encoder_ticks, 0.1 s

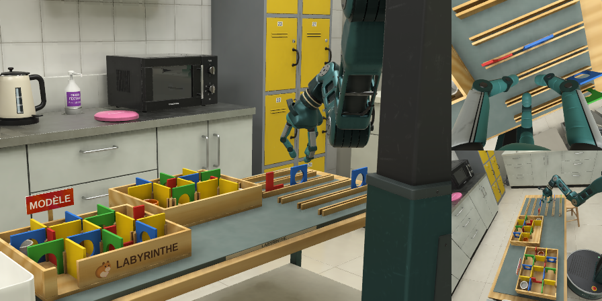R joints 27 29 89 39 -95 105, 565 -174 139, 22 -12 -97, -58 -82 -3, 34, tips 0 -25 153, 22 12 152, -22 12 153. Torso joints 716. Base. Camera -803 724 486, 88 -42 -20, -43 -90 0
2360,2374,3065,2496,965,3237,34,0,-25,153,22,12,152,-22,12,153,716,0,0,2048

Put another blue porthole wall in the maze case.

2401,2372,3066,2457,1009,3272,34,0,-26,153,21,13,152,-21,12,152,716,0,0,2048
